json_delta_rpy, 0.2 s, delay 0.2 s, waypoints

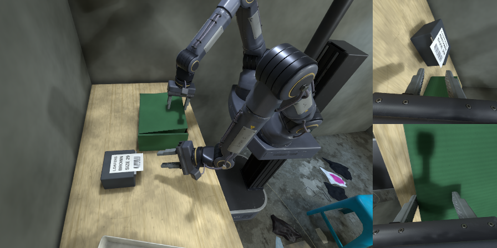R 468 -15 961, 11 0 -99, 99 2 11, 66. L 539 248 932, 87 -25 -42, 28 -45 85, 40. Base. Camera 565 637 1515, -16 -69 -71, -99 12 11

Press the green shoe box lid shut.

{"right": {"position": {"x": 0.0, "y": -0.1, "z": -11.3}, "rotation": {"roll": 0.1, "pitch": 8.4, "yaw": 0.0}, "grip": 0.58}, "left": {"position": {"x": 12.5, "y": 3.4, "z": -5.6}, "rotation": {"roll": -8.9, "pitch": 0.5, "yaw": 2.5}, "grip": 0.38}, "base": {"forward": 0.4, "left": 0.1, "turn_left": 0.0}}
